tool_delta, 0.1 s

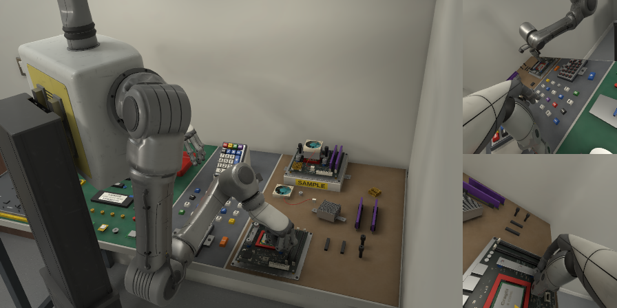R 74 841 901, 2 100 -1, 82 -3 -58, 0, tips 18 40 123, 20 62 122, 7 49 67, -11 47 60. L -216 747 1273, 1 100 0, -76 0 65, 104, tips 9 10 133, 25 -112 135, 7 -113 135, -11 -113 131. Base. Camera 880, -4 51 86, 100 7 0

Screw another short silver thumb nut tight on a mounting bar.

R504498502500500500500t501516493i502486492m500500501r500500500 L499500500500500500500 B500500500
